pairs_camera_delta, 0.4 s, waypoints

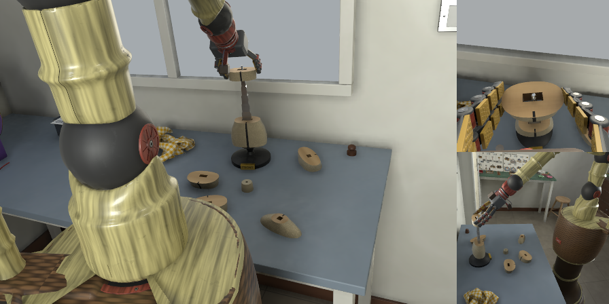R 40 -246 1236, 25 26 93, 96 0 -26, 86. Base. Camera 692, -11 -87 -48

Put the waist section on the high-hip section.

position x=+9 y=+65 z=+35 rotation rx=+0.1 ry=+0.0 rz=-0.1 grip=-21 | base forward=+0 left=+0 turn_left=+0.0
